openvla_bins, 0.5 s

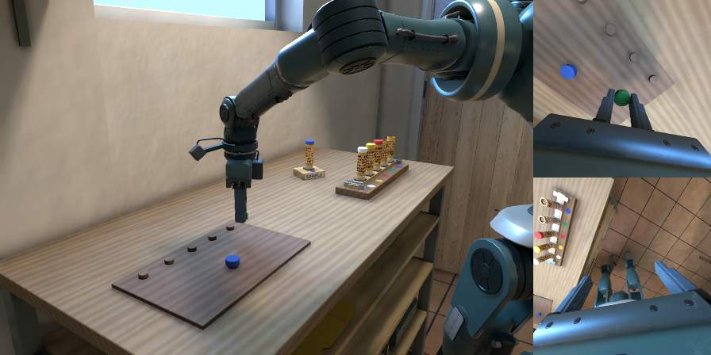R 661 -323 1112, 0 96 29, 100 -3 9, 110. L -53 73 857, -1 95 30, 1 -30 95, 26. Base. Camera 392, 0 -96 -29

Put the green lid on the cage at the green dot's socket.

128 128 128 128 128 128 255 184 89 197 127 131 128 56 128 128 128
